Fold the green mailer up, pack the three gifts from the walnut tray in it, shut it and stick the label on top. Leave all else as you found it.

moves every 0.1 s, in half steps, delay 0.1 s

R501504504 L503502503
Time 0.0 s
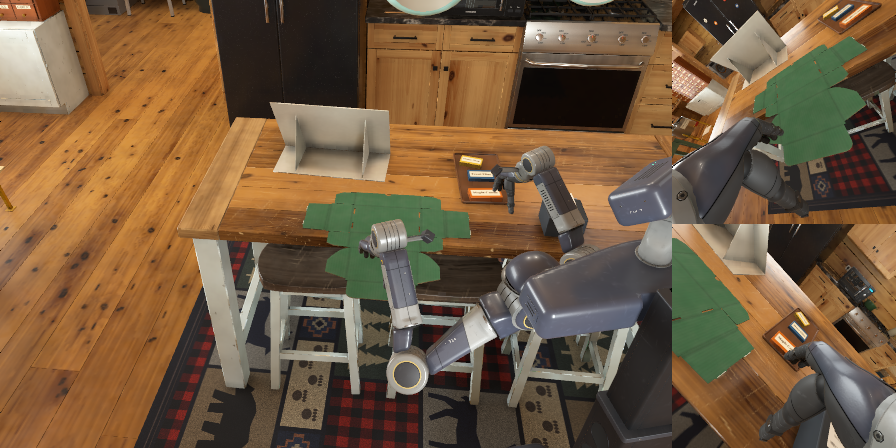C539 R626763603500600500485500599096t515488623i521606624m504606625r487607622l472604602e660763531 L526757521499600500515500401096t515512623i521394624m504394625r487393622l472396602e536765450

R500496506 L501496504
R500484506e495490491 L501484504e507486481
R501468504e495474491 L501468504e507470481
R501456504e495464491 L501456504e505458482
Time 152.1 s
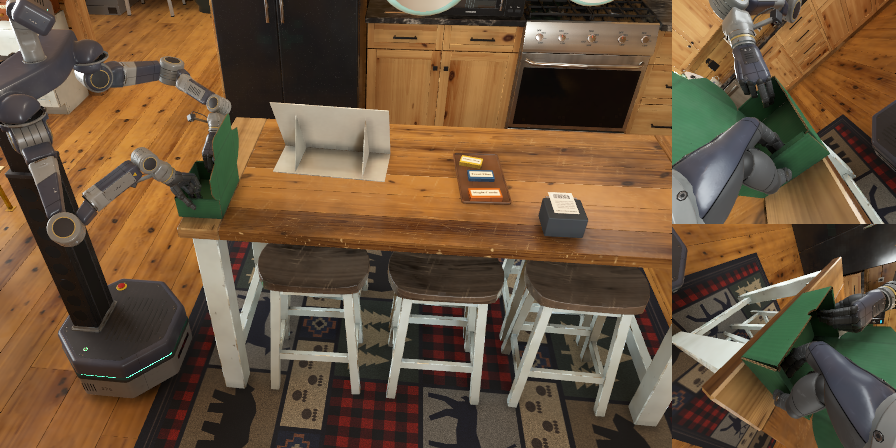C539 R379783629554578469512529595024t515534623i523573624m506573624r490540560l479540555e302758567 L385785683501599489514510598003t508468624i519449622m506450623r490456556l478458551e339725768

Rt501506499i501500501m500501501r500501497l500501498
R499508504498498499500t501504499i501502500m500503501l500501498
Rt501503499i501503500r500501499
Rt500502499m500503500r500501500l500500501
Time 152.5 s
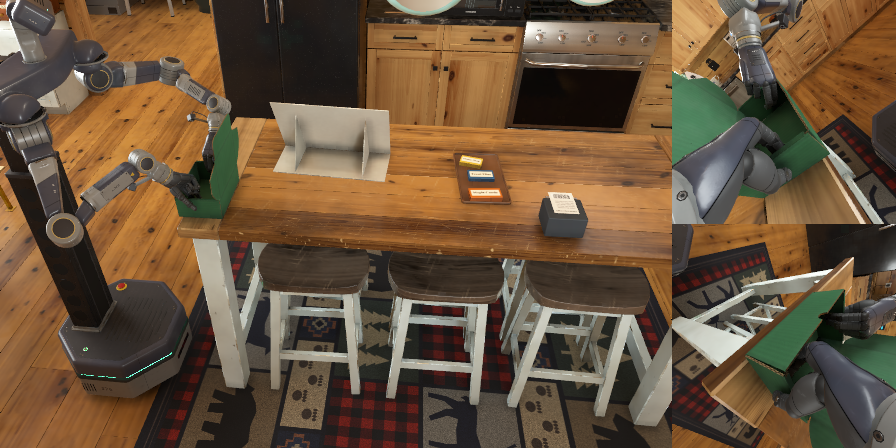C539 R379784629558575467512532594027t515532624i523574625m506575625r490541558l479541552e301759567 L385785683501599489514510598003t508468624i519449622m506450623r490456556l478458551e339725768

Rt500502500i500502500r500501502
Rt500501500m500502500r500500503l500499503
Rt501511498i500496500m500497500
Rt503526490i499488498m500489497
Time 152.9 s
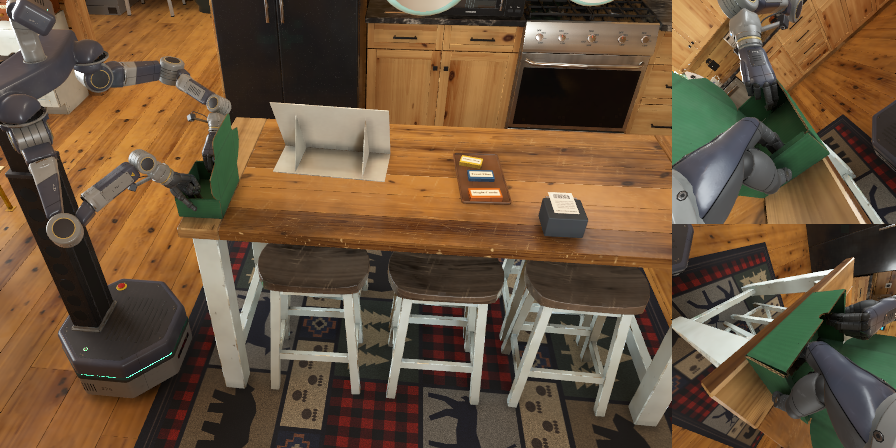C539 R379784630558575467512532594031t514531624i523577625m506577625r490541560l478540555e301759567 L385785683501599489514510598003t508468624i519449622m506450623r490456556l478458551e339725768

Rt503527490i499487498m500489497r500500499l500500499
Rt503526489i499487497m500491497
Rt503526489i499485497m500494498
Rt503526489m500493498r499501499
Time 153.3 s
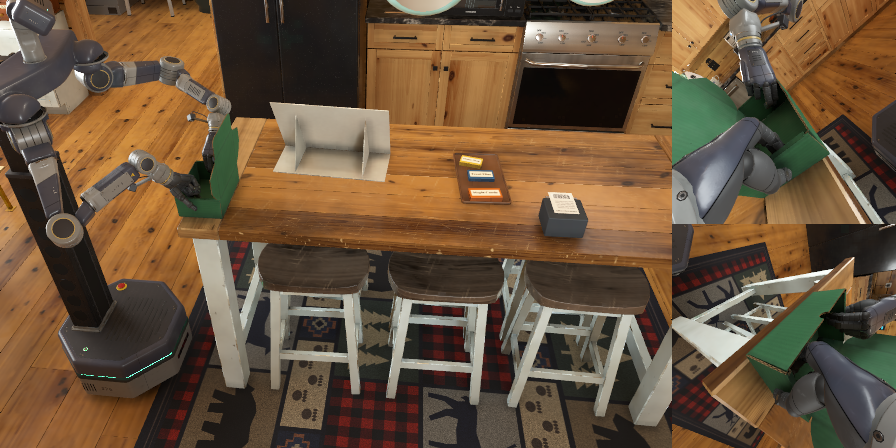C539 R379784629558575467512532594021t515535623i523574625m506569623r490541560l478540554e301759567 L385785683501599489514510598003t508468624i519449622m506450623r490456556l478458551e339725769

Rt503527488i499485497l501501499
Rt504529487i499485497m499493498r500501499
Rt504529487i499485497m499493498
Rt504530486m500493498r500500499l500500499
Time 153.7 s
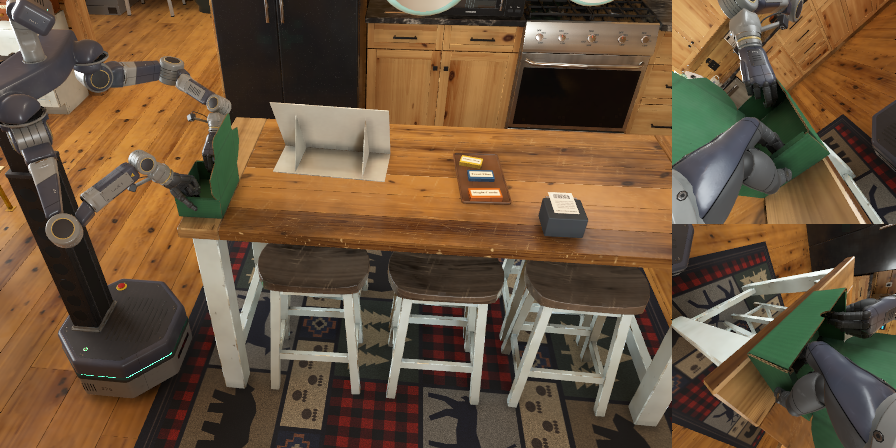C539 R379784629558575467512532594013t515539623i524569625m506565622r490542559l479541553e300759567 L385785683501599489514510598003t508468624i519450622m506450622r490456556l478458551e339725769

Rt504530485i498486496m500493498
Rt504531485i498486496m500493498
Rt504530484i498488496m500494498
Rt505531483m500493497r500501499
Rt505532482i498487496m500492497
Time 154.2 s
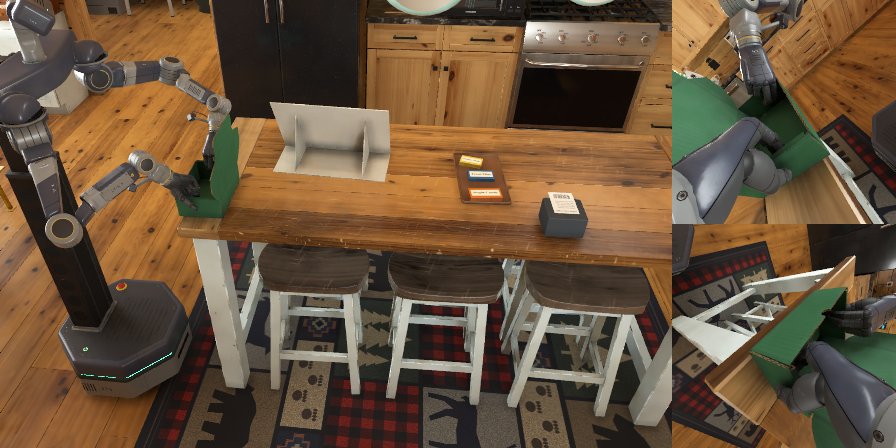C539 R379784628558574466512533594005t515542622i523564624m506561622r490543557l478541552e300759567 L385785683501599490514510598003t507469624i519450622m506451622r490456556l478458551e339725769

Rt505533482l500501499
Rt505534480m499491496r500500499
R498502509512500507500t505535479i499486495
R498498507537502515500t506536479m500490495
R497492505552504523500t506536478i499485495
R499490504553502527500m500489495r500501499
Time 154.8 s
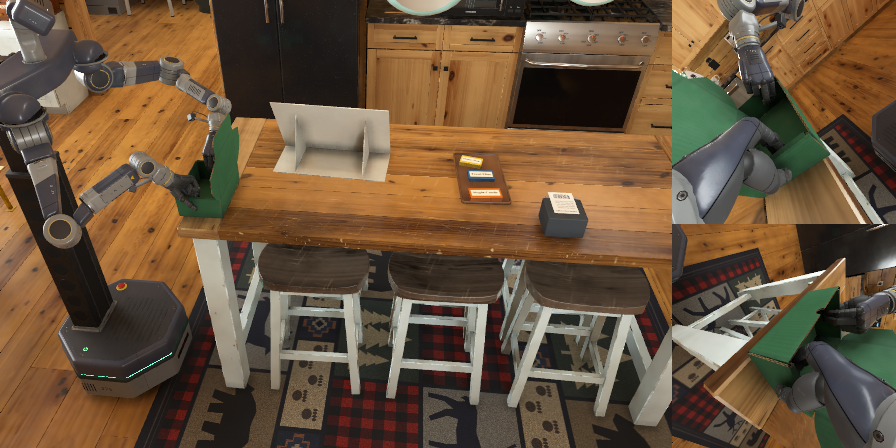C539 R379784628554581475512522597004t514543622i523563624m505561622r490543557l478542552e298760567 L385785684501599489514510598003t507469624i519450622m506451622r490456556l478458551e339725769

R499490504543500528500m499488494l500500499
R500492506533500528500i498487495
R500494506527498530500m499486493e528484494
R500496506524496533500
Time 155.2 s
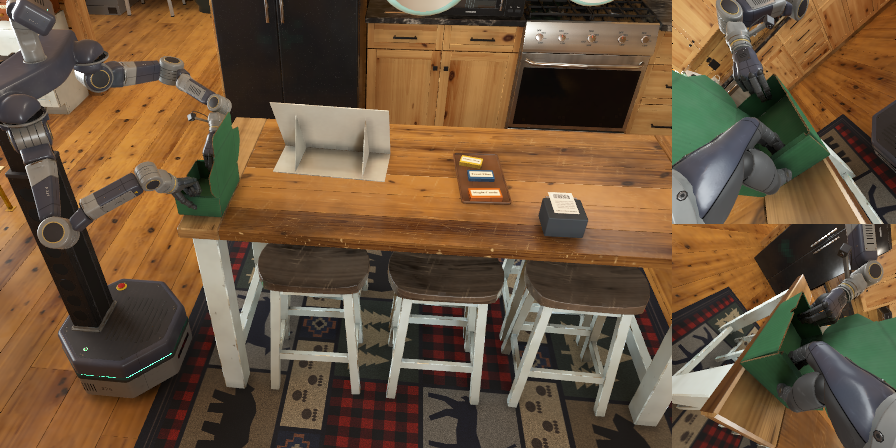C539 R378783628536593500513495599003t513544622i524562624m506563622r490543556l478542551e296760567 L385785684501599489514510599003t507469624i519450622m506451622r490456555l478458551e338725769

R502498506522494535500
R502502506524492541500
R502500506518494536500t510536478 L494504493
R500488508504496522500 L496498493
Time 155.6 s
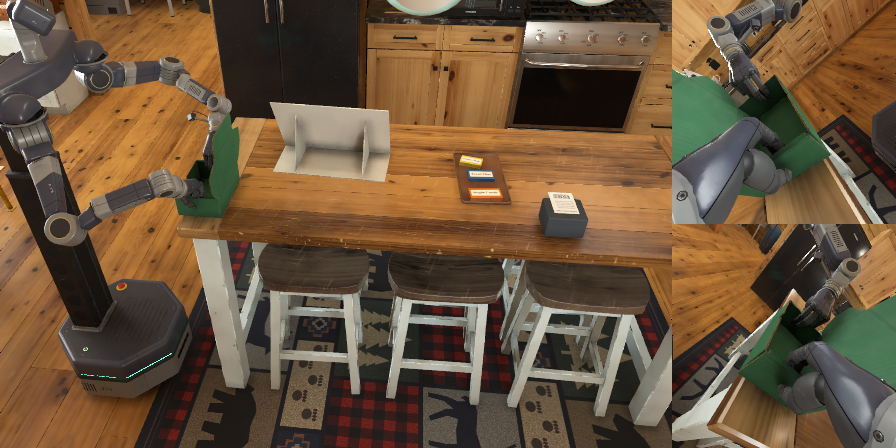C539 R378783628509598517512482598004t512542623i524561624m505561622r490544556l478542551e306755567 L385785684501599489514510598003t507469624i519450622m506451622r490456556l478458551e339725769

R502484508497500511500t510538477i498489496 L500494494
R508488506498500507500t510537477 L504494493
R514492504 L511496489e515498486
R519494503i498489495 L517498487
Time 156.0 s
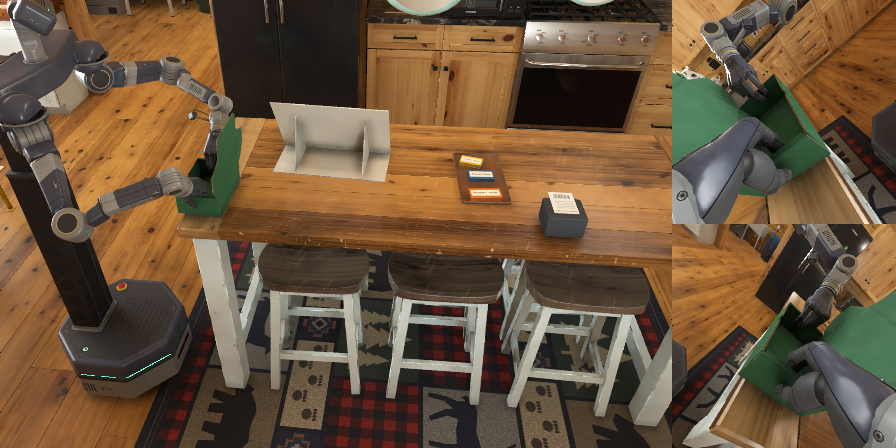C539 R379781629503599515512485598004t513542623i524561624m506561622r490544556l478542551e309753566 L386783684500599489514511599003t507469624i519450622m506450622r490456556l478458551e339725768

R523496502 L520498488
R524498504 L520500488
R522500504 L518502489
R519500503 L516502489
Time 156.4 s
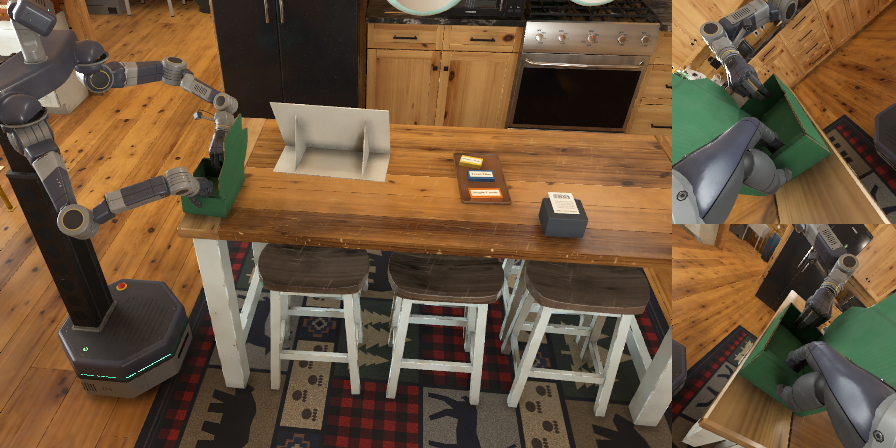C539 R384781628502599515512485598004t513542623i523561624m506561622r490544556l478542551e314750568 L392783683500599489513511598003t507469624i519450622m506451622r490457556l478458551e343725765

R514504504 L512506490
R507510504m500487492e509494504 L504514491
R504514505 L499520490
R502514506 L498522492
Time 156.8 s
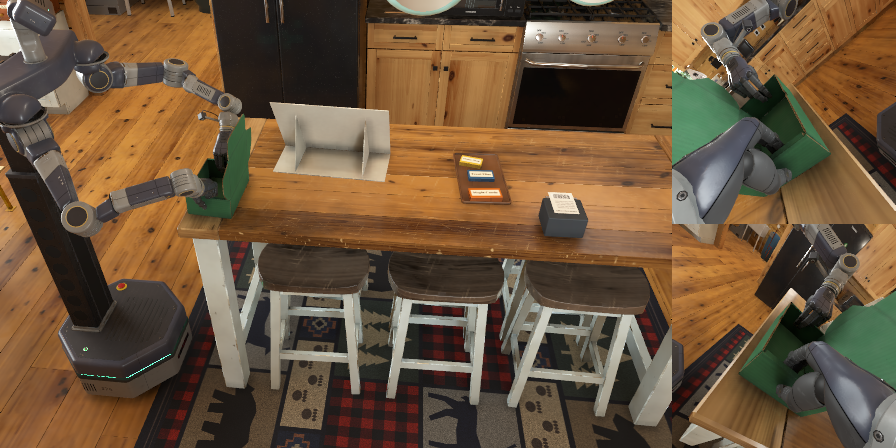C539 R387782627503599515512485598004t513542623i523561624m506561622r490544555l478542551e315749568 L394784683500599489514511598003t507469624i519450622m506451622r490456555l478458551e344725763

R500514508 L498522494
Rt510537477i498490496m498487492
Lt514454475m498515491
R502510506
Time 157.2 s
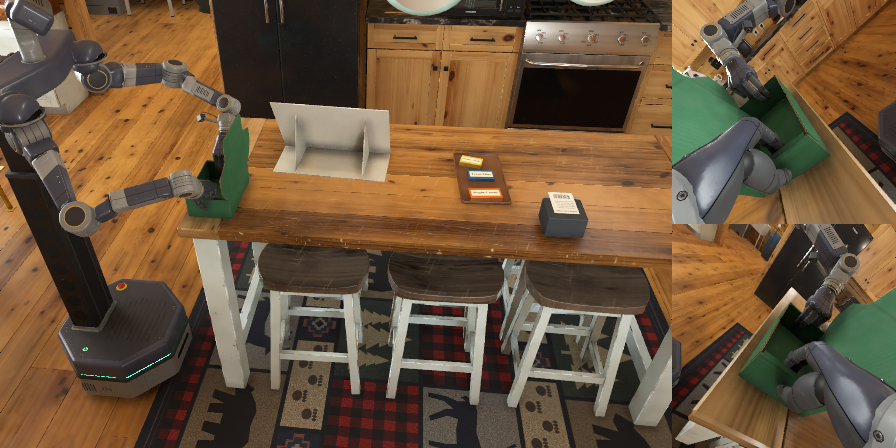C539 R387783627505599515511485598004t513542623i523561623m505561622r490544555l478542551e315750568 L394785683502599489514511598003t507469624i519451622m506451622r490456555l478458551e344726763

hold
Rt506522490i499494498m501492496 L498518492t506472490i501507496m499509495
Rt501502500i500499500m500499500 Lt499497499i500501499m500501499
Rt500499500i500501500m500501500 Lt499501500i499499500m500499500
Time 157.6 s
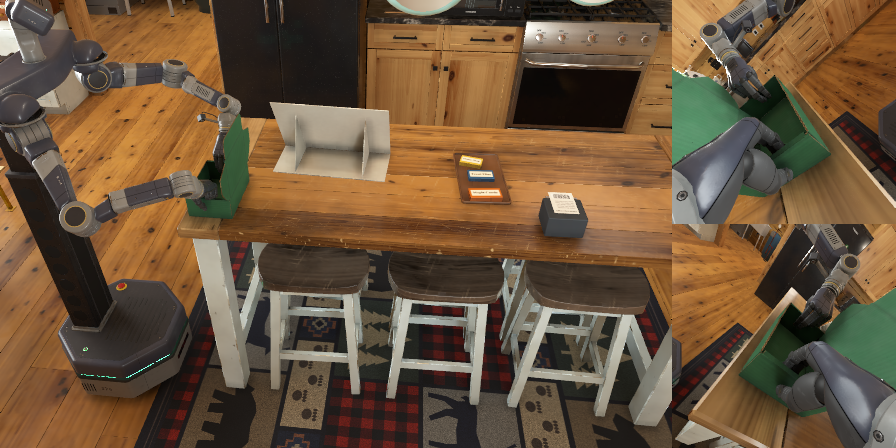C539 R387783627505599515511485598005t513541623i523561623m505561622r490544555l478542551e315750568 L395785682503599489514511598004t509470624i520450622m507451623r490456555l478458551e344726763

Rt500498499i500503500m499503500 Lt499502500i499497501m499497500r500500501
Rt500498499i500505500m500504500 Lt499502499i499496501m500496500
Rt501491500i500509501m500508501r500499502l500499501 Lt501503499i500490501m500489501r500500503l500501501
Rt502481500i501513501m501513502r500497504l500499503 Lt504509499i501482502m500482502r500502505l500501503
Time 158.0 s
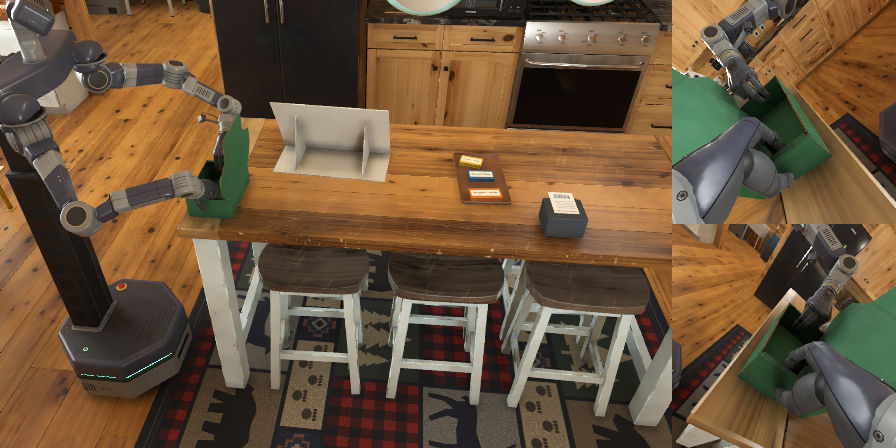C539 R387783628504599516512484598016t513535623i523566624m504566622r490543555l478542551e316750568 L395785682502599488514512598015t508475624i519446623m506446623r490457554l478458551e344726762

Rt502482500i501509501m501510502r500498507l501498506 Lt506509499i501482502m500482502r500503511l501502503
Rt501490501i501503501m501504502r500498511l501499504 Lt505505500i503488502m500488502l501502506
Rm501499501r500499511 Lt503500501i503494501m500494501r500502511l501501504
Rr499500510l501500502 Lt501498501r499500515l501500503
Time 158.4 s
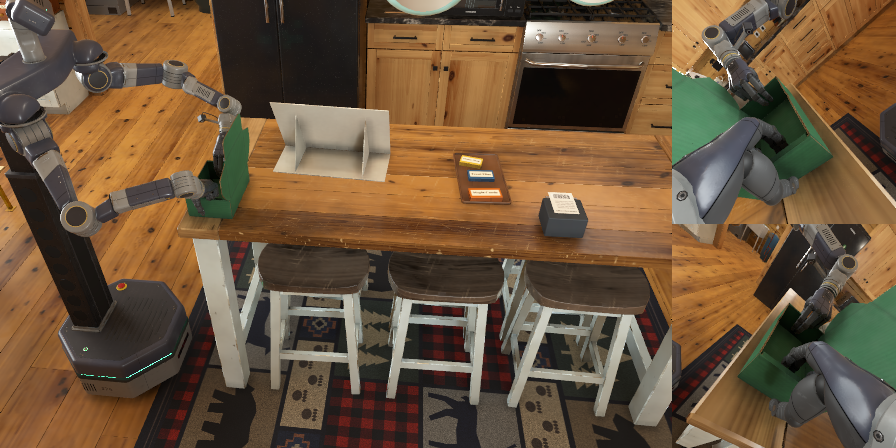C539 R387783628504599516512484598041t515519624i524575625m506575625r490540562l478540556e316750568 L395785682502599488514512598039t514483624i521428625m506428625r490460558l478461555e344726762

Rt500501500r499501508 Lr499499515l501500502
R501498504r499502508l500500502 L498508499i501499500r499498515
R500472506r500502507l500500502 L498482499t500499500r500497514l500500502e508482498
R501446504 L497458497r500497512e510470499
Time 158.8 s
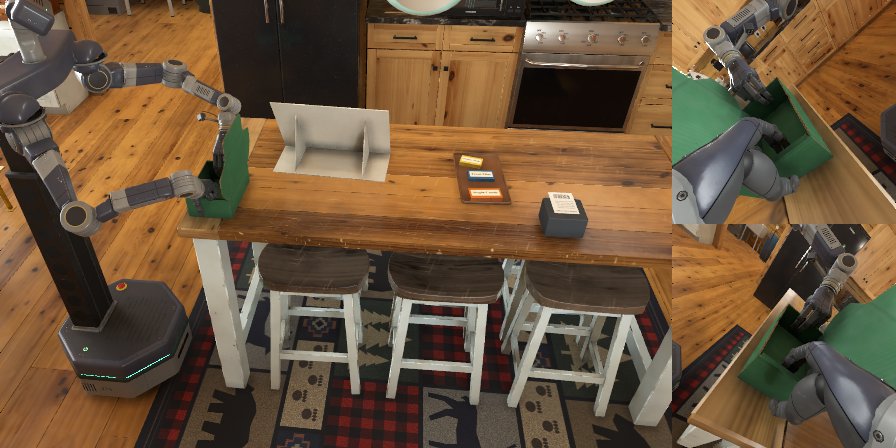C539 R387782628503599516512484598039t515520625i524574625m506573625r489540570l478540558e316749568 L395783682502599487514512598039t515481624i523426625m506426625r490461567l479461558e343726763

R498432501m500501500r500501499 L495440495r500498508l500500501e509466502
R492434500r500500496l500499501 L493436498r500501496e507466502
R492442500 L492442500r500501492
R493452498500502500500 L493452504
